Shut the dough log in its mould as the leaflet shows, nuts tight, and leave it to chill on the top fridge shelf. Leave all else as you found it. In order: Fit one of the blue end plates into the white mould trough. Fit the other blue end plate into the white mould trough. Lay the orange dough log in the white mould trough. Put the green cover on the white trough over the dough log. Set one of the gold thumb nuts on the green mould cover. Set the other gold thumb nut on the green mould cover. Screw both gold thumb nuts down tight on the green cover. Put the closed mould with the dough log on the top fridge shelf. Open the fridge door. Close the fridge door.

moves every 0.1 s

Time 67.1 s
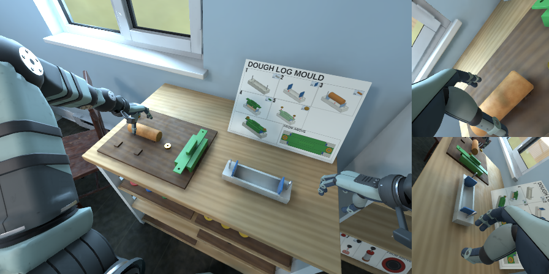C547 R580610298500600500445500583044t512511604i520567605m505567605r491534556e614537215 L436626382500600500458500409080t513510603i520412605m505412605r492466555e429530308 E524547

L502521501t500491501i500509501m500512500
L501522500t500489500i500509500m500511500
L501517499t500489500i500510500m500511500
L501510499t500489500i500510500m500510500
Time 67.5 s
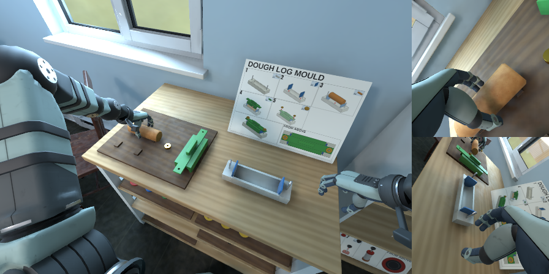C547 R580610298500600500444500583044t512511604i520567605m505567605r491534556e614537215 L437635382500600500458500409055t513496604i520426605m505429605r492466555e428535311 E524547

L500503499501500499500t500494500i500510500m500505500
Lt500495500i500505500m500503500
Lt499500500i500500499m501500500
Lt500491499i500503499m500505499
Lt501477496i499510499m500511497r500500498
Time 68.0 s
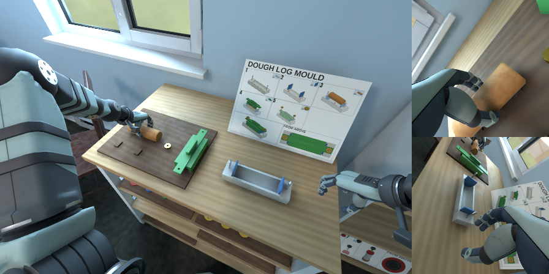C547 R580610298500600500444500583044t512511604i520567605m505567605r491534556e614537215 L437636382501600500458501409045t513490604i520432605m505432605r492466555e428536312 E524547

Lt503465490i499517498m499517495
Lt502471492i499514498m500515496r500500498
Lt502477494m500514497r500500498
Lt501486497i499509499m500510498r500500498
